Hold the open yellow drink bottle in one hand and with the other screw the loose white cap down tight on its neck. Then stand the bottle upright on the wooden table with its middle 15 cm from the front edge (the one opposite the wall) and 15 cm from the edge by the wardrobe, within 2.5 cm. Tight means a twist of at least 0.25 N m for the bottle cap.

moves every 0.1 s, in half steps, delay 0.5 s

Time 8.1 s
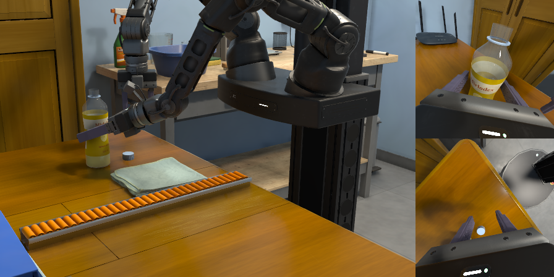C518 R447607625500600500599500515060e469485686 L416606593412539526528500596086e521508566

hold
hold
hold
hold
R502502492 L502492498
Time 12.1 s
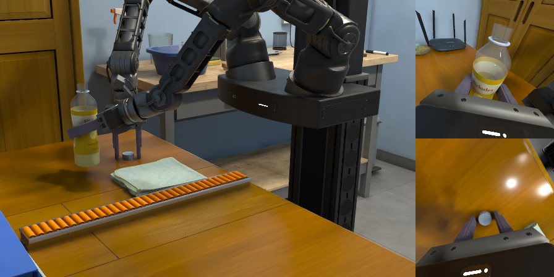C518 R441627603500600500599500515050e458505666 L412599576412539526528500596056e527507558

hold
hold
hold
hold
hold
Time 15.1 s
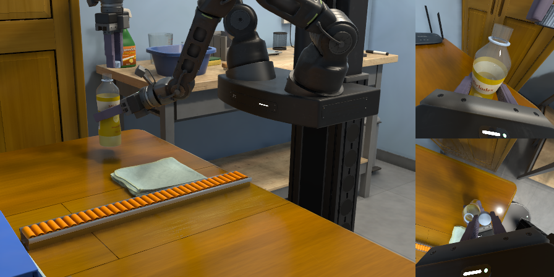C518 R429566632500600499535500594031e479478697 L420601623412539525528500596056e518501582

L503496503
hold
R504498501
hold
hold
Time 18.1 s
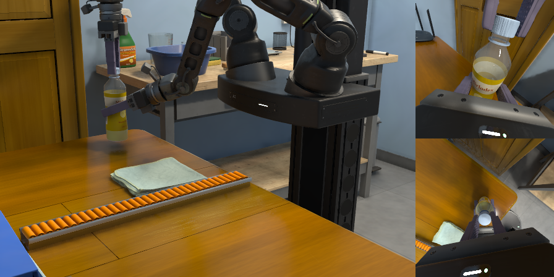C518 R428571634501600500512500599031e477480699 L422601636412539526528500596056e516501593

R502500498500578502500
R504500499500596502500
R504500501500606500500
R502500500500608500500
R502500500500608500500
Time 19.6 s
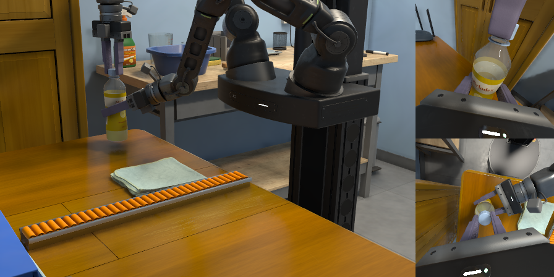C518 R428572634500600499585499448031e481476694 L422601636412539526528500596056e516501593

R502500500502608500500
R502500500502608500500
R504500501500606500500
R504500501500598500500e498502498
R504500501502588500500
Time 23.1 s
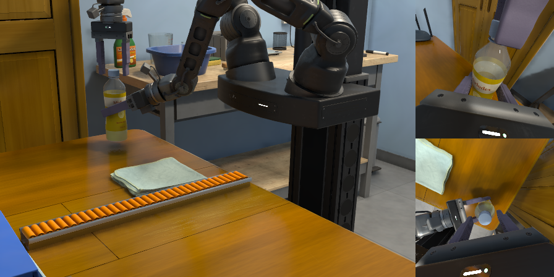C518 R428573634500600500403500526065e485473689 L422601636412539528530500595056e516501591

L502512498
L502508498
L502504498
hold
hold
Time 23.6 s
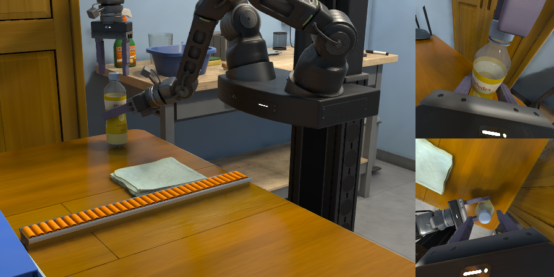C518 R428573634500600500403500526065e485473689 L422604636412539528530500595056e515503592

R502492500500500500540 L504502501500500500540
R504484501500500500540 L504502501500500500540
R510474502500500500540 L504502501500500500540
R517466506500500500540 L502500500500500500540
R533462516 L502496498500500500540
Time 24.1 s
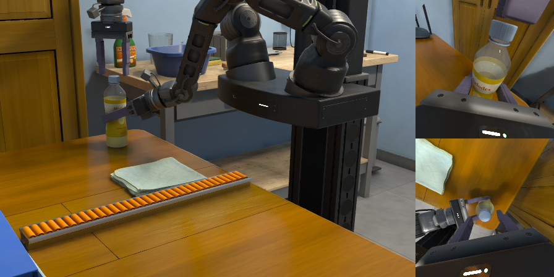C518 R428573634500600500403500526065e485473689 L422606636412539528530500595056e514505591

R548464523 L504496499500500500535
R559470527 L511496498
R563478530 L517492496
R559488527 L533484489
R552492524 L546476486
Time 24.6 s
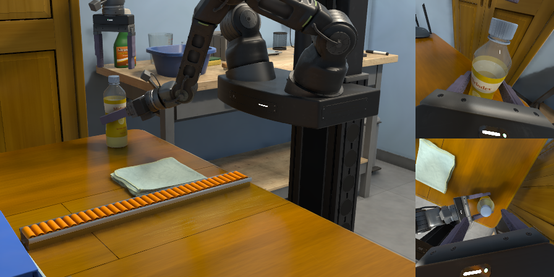C518 R431567636500600500404500526093e488472691 L422606636412539528530500595079e514505591

R545496520 L562472481
R535498516 L572468479
R524498511 L575466478
R517498508 L570468479
L553476483
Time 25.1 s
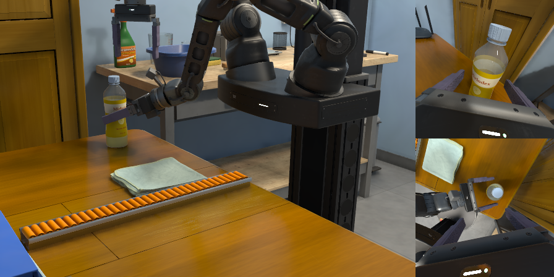C518 R446561643499600499403499526110e502467699 L427604634412539528530500595110e515503590

L533484491
L515492495
hold
hold
hold
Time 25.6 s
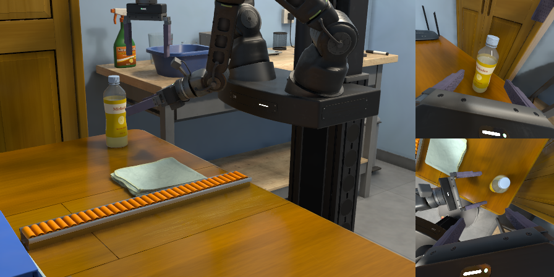C518 R452561647500600500403500526110e510466703 L444596629413540528530500595110e524491585

hold
hold
hold
hold
hold
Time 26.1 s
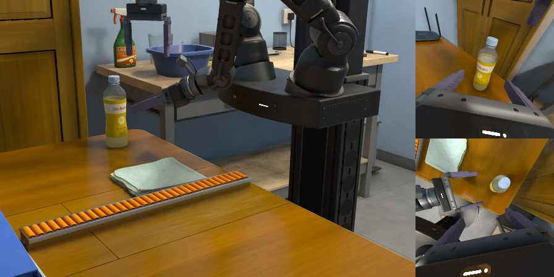C518 R452561647500600500403500526110e510466703 L448595628412539528530500595110e527489583

hold
hold
hold
hold
hold
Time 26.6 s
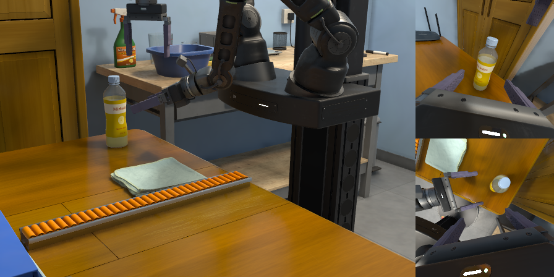C518 R452561647500600500403500526110e510466703 L448595628412539528530500595110e527489583

done
